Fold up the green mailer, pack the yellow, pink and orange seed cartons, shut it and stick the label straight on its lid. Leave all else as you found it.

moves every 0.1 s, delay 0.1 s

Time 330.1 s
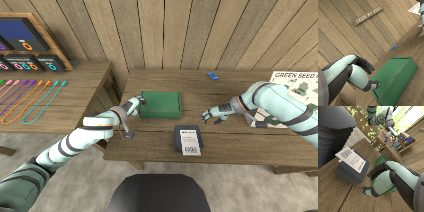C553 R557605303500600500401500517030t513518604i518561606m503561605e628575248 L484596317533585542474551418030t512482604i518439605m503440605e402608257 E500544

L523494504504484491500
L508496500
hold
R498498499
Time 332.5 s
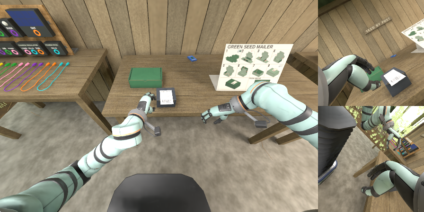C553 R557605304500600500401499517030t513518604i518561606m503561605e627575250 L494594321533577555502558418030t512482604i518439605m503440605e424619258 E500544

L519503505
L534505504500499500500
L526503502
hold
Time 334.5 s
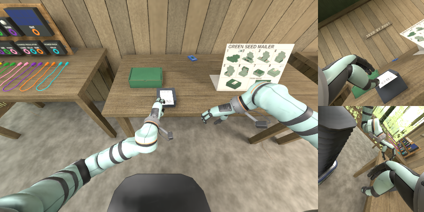C553 R557605303500600500401500517030t513518604i518561605m503561605e628575248 L506610326532564570503573432020t513475603i518443604m503442605e423618256 E500544

L505524512512500501500t501490497i500507498m500504499e502499503
L505520514511500501500t499513503i500493502m500496501e507499506
L504514514508500500500t499511503m500497501
L503505513
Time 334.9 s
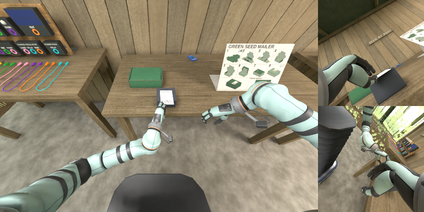C553 R557605303500600500401500517030t513518604i518561606m503561605e627575248 L508620333532551580501584446012t513470602i518447604m503445604e425618258 E500544

L503499513
L504497512
L504498512
L503498513
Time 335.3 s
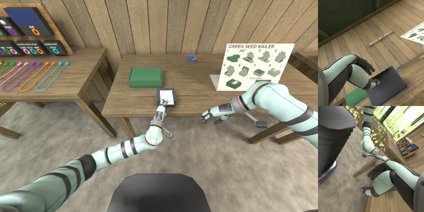C553 R557605303500600500401500517030t513518604i518561606m503561605e627575248 L510621338532550581502585447023t512479605i518443605m503443605e428617261 E500544

L502498509
L501498503
hold
hold
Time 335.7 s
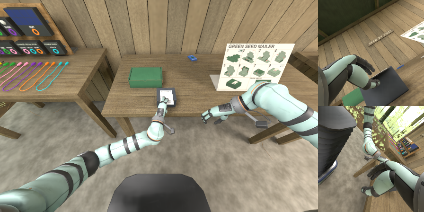C553 R557605303500600500401500517030t513518604i518561606m503561605e627575248 L511621342532550581502585447024t512479605i518443605m503443605e430616263 E500544

Lt500495500i500502500m500503500
Lt500493500i500504500m500505500
Li500504500
Lt500494500i500505500m500505500
Lt500494500i500505500m500505500
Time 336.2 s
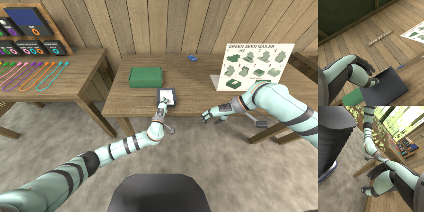C553 R557605303500600500401500517030t513518604i518561606m503561605e627575248 L511621342532550581502585447015t512474605i518446605m503446605e430616263 E500544

Lt500495500i500505500m500505500
Lt500494500i500505500m500505500
Lt500494500i500505500m500505500
Lt500499500i500505500m500500499
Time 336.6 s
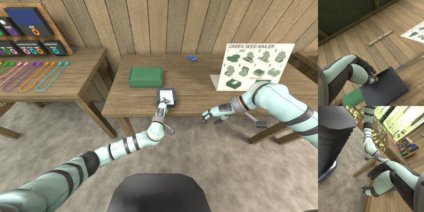C553 R557605303500600500401500517030t513518604i518561606m503561605e627575248 L511621342532550581502585447004t513468605i518451605m503451606e430616263 E500544

Lt500500499i500505500m500500499
Lt501489496i500505498m501505498
Lt503473488i499514493m501511496
Lt506460476i498522486m501515493
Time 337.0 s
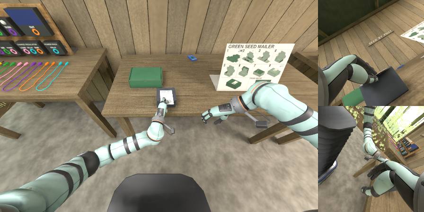C553 R557605303500600500401500517030t513518604i518561606m503561605e627575248 L511621342532550581502585447001t513466605i518455606m503451606e430616263 E500544

L499500500t506461474i497525484m501517491
L499500500t505464475m501518490
L498497498t506465476
L497492496
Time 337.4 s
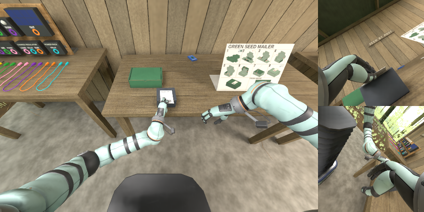C553 R557605303500600500401500517030t513518604i518561606m503561605e627575249 L511620342532549581502585447000t512461604i518455605m502452606e429616264 E500544

L496487493e495498501
L496483490
L496481489501500500500
L496480490502500500500i498526483m502515491
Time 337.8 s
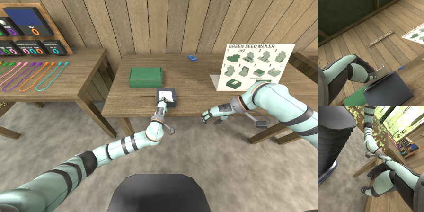C553 R557605303500600500401500517030t513518604i518561606m503561605e627575248 L510616340532550581502585447000t512461603i518455605m502454605e428616263 E500544

L496478489503500500500
L496477488505500500500
L496476487509500500500e493498501
L496475488514500500500
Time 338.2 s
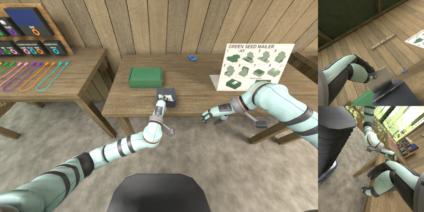C553 R557605303500600500401500517030t513518604i518561606m503561605e627575248 L509605335532545584501588453000t512461603i518455605m504454605e425616262 E500544

L496474489516500500500
L496476490515500500500
L498485494510500500500
hold
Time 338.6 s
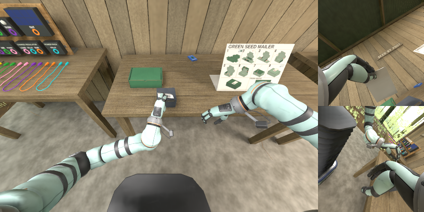C553 R557605303500600500401500517030t513518604i518561606m503561605e627575248 L507596331531527591501596471000t512461603i518455605m504454605e423615263 E500544

hold
hold
Lt507466477i498526484m500516490
hold
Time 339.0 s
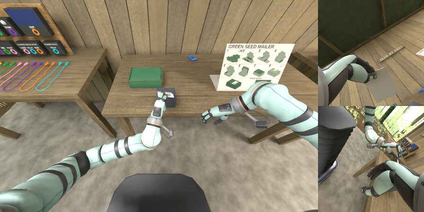C553 R557605303500600500401500517030t513518604i518561606m503561605e627575248 L508594331531524592501597474000t512461603i518455605m504454605e423615263 E500544

L498499500
hold
hold
L499498499
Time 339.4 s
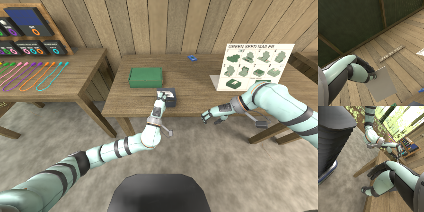C553 R557605303500600500401500517030t513518604i518561606m503561605e627575248 L507595331531524592501597474000t513461604i518455605m504454605e423615263 E500544

hold
L497498498
L487499490
L475499481500501500500e474498488
L470499477t507467478i498526483e468496485
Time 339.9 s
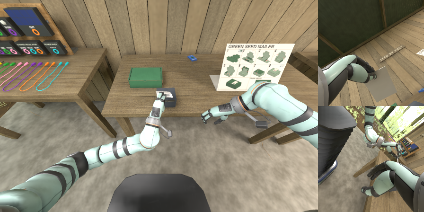C553 R557605303500600500401500517030t513518604i518561606m503561605e627575248 L503594328532525592501596474000t512461604i518455605m504454605e416614260 E500544

L472499478
L483499486
hold
hold
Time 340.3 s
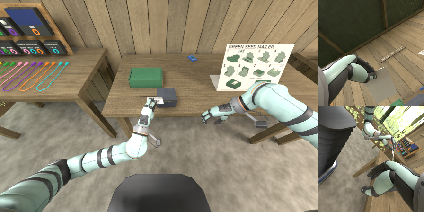C553 R557605303500600500401500517030t513518604i518561606m503561605e628575249 L495594321533525591501596474000t513461604i518455605m504454605e409614255 E500544

hold
L499499499
B506502500
B516506500
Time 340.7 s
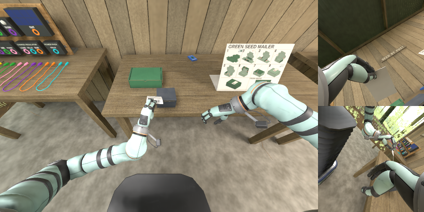C553 R557605303500600500401500517030t513518604i518561606m503561605e627575249 L495595321532525591501597474000t513461604i518455605m504454605e408614256 E500544

B528509501
B538512501
B546516501
B552518501
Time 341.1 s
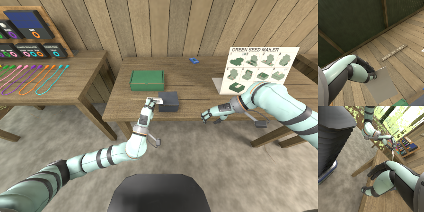C553 R557605304500600500401500517030t513518604i518561606m503561605e626575253 L494595322532525591501597474000t513461604i518455605m504454605e407614259 E500544

B557519501
B559520501
Lt506467479m501517489 B560521501
B557519501
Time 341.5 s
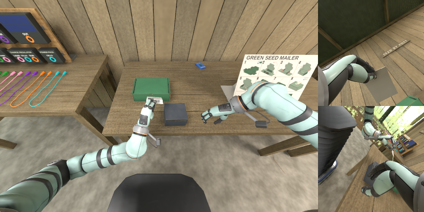C553 R557605304500600500401500517030t513518604i518561606m503561605e627575249 L495595321532525591501596474000t513461604i518455605m504454605e409614255 E500544

B552517501
B545516501
B537513501
B527509500
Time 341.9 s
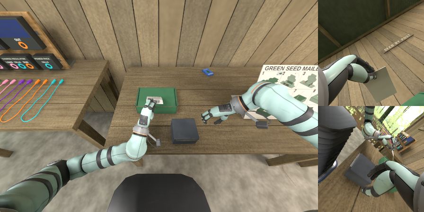C553 R557605302500600500401500517030t513518604i518561606m503561605e627575248 L495595320532525591501596474000t512461604i518455605m503454605e408614255 E500544

B516505500
hold
hold
hold
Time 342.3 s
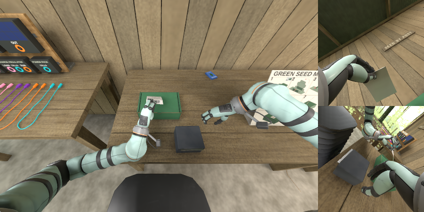C553 R557605302500600500401500517030t513518604i518561606m503561605e628575247 L495595320532525591501596474000t512461604i518455605m503454605e409614253 E500544

hold
hold
hold
hold
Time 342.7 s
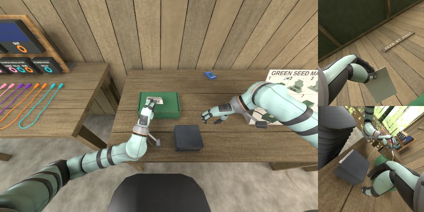C553 R557605304500600500401500517030t513518604i518561606m503561605e627575249 L495595321532525591501597474000t512461604i518455605m503454605e409614255 E500544

hold
R492497518501502502500t500501500i500498500m500499500 L509502513495500497500
R484496538501504504500t500505500i500494500m500495500 L518506528489501495500
R481497546501505504500 L520507534486501494500
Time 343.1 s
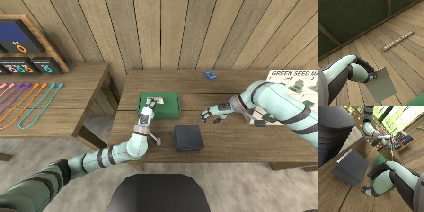C553 R556605307498600501402498518030t513518604i518560605m503561605e626576252 L496595324533527591502596471000t512461604i518455605m503454605e411614257 E500544

R481497546502505504500t500505500i500494500m500495500 L519506532487501494500e524499519
R481495544502505504500t500504500i500494500m500495500 L512503518492501496500
R480495543502505504500t500504500i500494500m500495500 Lt507468479
R480495543503505504500t500504500i500494500m500495500
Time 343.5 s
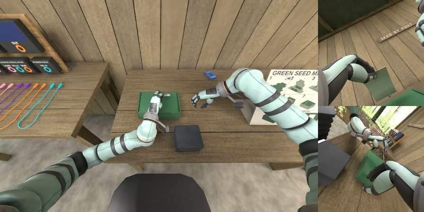C553 R547604327492600501404492525018t513523604i518553606m504555605e616580266 L504599336536539584509589455000t512461604i518455605m503454605e421614262 E500544

R480495544503505504500t500504500i500494500m500494500e468507529
R481496545502505504500t500504500i500494500m500494500
R483496542502505504500t500504500i500493500m500494500
R489497525t500504500m500494499
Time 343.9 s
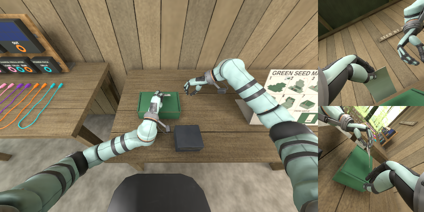C553 R539603347486599504406485532007t513528604i518547606m504548606e603582280 L504599336537539584509589455000t513461604i518455605m503454605e421614263 E500544

Rt499505500m500495500
R499497499t499505500
Rt500505500
Rt501505498i500498499m500498499
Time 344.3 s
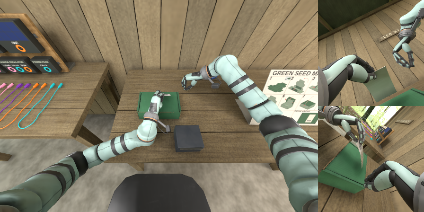C553 R536602353484599506407483534000t512532605i518541605m504542606e598582283 L504599335537539584509589455000t513461604i518455605m503454605e421614262 E500544

Rt501505498
Ri500498499
R499498500t501505499 Lt506468480i498526483m502517488
hold
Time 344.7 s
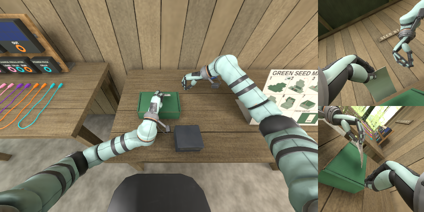C553 R536602354484599506408483534000t512533604i518540605m503541605e598582283 L504599336537539584509589455000t513461604i518455605m503454605e421614262 E500544

hold
hold
Rt501504499i500501500
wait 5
Rt500503498
hold
Rt500504498
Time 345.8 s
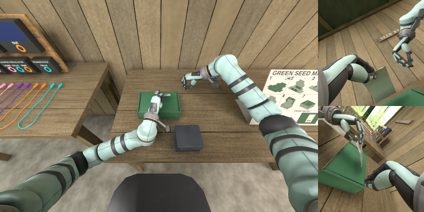C553 R536602354484599506408483534000t512533605i518540605m503541605e598582283 L504599336537539584509589455000t513462604i518455605m503455604e421614262 E500544

hold
L499505504503501500500
Rt501504499 L499512510507502501500
R499499499 L499515507507502501500
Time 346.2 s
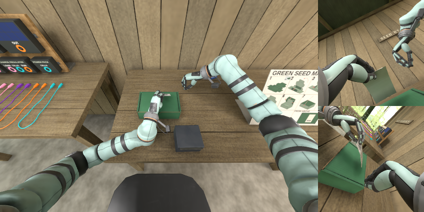C553 R536602354484599506408483534000t512533604i518540605m503541605e598582283 L504600337537538585509589456000t513462604i518455605m503455604e421614263 E500544

R498499499 L499514501505502501500
R485502502 L500512496500501500500
R468506506 L500511493494500500500t506469481
R459509508 L499510492490500500500
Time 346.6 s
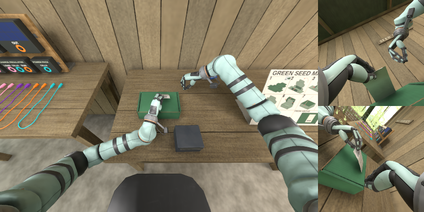C553 R533603355484599506407483534000t512533604i518540605m503541605e596582284 L504606338539533586507592462000t513462604i518455605m503455604e420614262 E500544

R457510508 L498510493487500500500e498501496
R463511506 L499510495484500500500
R470514504 L500509496482500500500
R476516501 L500508498481500500500
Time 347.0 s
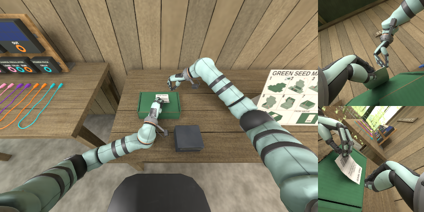C553 R515609359484599505407483534000t512533604i518540605m503541605e581584290 L504613335539552576507581442000t513462604i518455605m503455604e421616259 E500544

R480516499 L500507500482500500500e502498505
R487511499 L500504500488500500500
R495503499 L500500499
Li498527482
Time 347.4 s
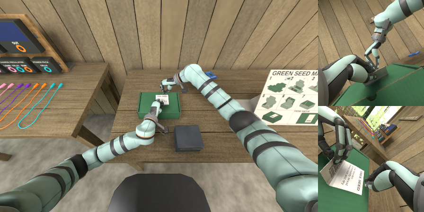C553 R508616359484599506407483534000t512533604i518540605m503541605e576586291 L504617335539567564507567426000t513462604i518455605m503455604e421616260 E500544

hold
hold
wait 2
R501498498
hold
